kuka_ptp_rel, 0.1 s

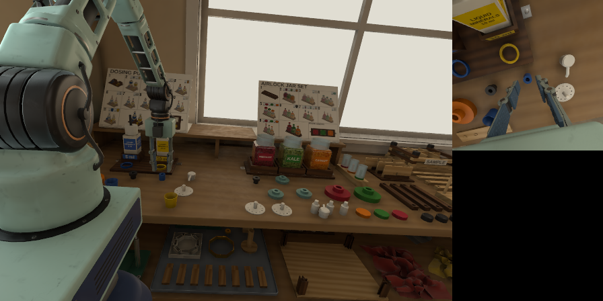R joints -5 42 -12 103 13 37 -14, 519 -33 920, -1 0 -100, 0 -100 0, 42. Torso joints 443. Base. Camera -260 -239 1289, 94 -4 -35, -2 -100 8

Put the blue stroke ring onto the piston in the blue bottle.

PTP_REL {A1 0.17, A2 1.16, A3 0.33, A4 -0.07, A5 0.23, A6 -1.10, A7 -0.10}
